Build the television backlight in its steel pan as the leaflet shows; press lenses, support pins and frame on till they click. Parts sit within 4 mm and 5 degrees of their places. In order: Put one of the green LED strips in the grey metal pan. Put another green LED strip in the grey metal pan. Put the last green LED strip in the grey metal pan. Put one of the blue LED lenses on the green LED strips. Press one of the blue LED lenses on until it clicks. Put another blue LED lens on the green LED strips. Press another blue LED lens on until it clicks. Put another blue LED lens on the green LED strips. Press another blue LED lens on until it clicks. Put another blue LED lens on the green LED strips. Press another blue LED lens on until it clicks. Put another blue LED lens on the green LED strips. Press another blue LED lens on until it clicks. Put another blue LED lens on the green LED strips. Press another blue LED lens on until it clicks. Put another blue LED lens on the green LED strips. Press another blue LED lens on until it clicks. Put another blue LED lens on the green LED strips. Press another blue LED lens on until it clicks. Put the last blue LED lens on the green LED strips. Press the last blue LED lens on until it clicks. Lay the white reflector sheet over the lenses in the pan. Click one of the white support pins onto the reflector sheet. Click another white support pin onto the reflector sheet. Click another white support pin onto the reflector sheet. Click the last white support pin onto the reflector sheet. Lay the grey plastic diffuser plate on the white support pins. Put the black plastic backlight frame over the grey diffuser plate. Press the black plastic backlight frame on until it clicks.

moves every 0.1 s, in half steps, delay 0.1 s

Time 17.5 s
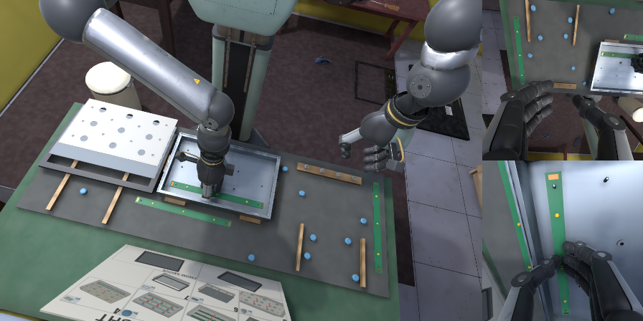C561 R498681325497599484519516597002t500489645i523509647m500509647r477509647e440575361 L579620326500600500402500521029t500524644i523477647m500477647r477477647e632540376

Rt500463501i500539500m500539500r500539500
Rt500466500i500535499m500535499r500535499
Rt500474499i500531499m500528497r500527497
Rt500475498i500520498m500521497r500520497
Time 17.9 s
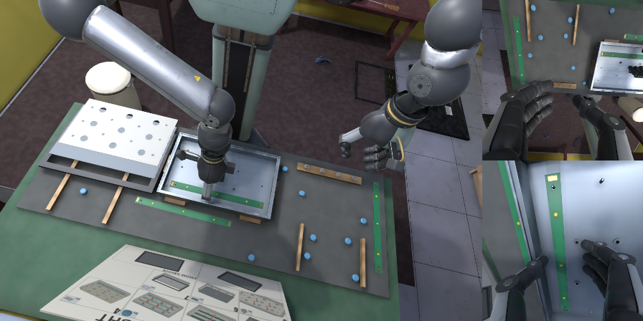C561 R499679327497599485519515597058t500467646i523542647m500543647r477543647e440574361 L579620326500600500402500521029t500524644i523477647m500477647r477477647e632540376

Rt500474497m500516497r500515497
Rt500472497i500509499
Rt500470497i500507500m500504500r500504500
Rt500468497i500506501m500500501r500500501
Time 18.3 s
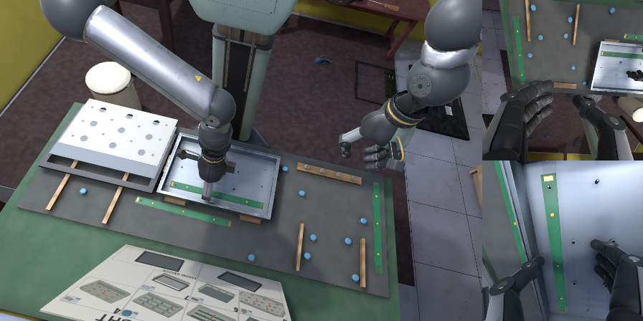C561 R499680327497599486519514597080t500462644i523551645m500560644r477559644e440575361 L579620326500600500402500521029t500524644i523477647m500477647r477477647e632540376

R494508487t500467496m500497501r500497501
Rt500465496m500496502r500496502
Rt500475499i500502502
Rt500492501i500497501m500493502r500493502
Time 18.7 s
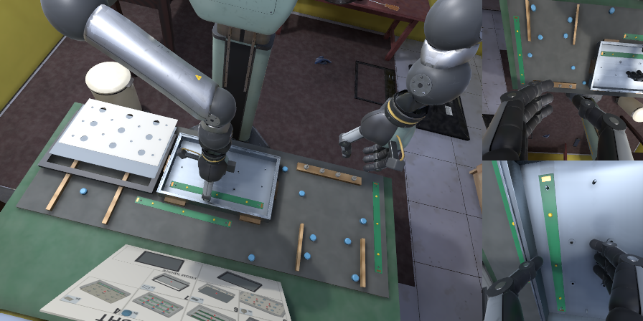C561 R499680328497599487519513597080t500459644i523550646m500557645r477557645e440575361 L579620326500600500402500521029t500524644i523477647m500477647r477477647e632540376

Rt500502501i500492501m500490502r500490502
Rt500510499i500487500m500486501r500486501
Rt500509499i500488500m500487501r500487501
Rt500500501i500496500m500488500r500489500
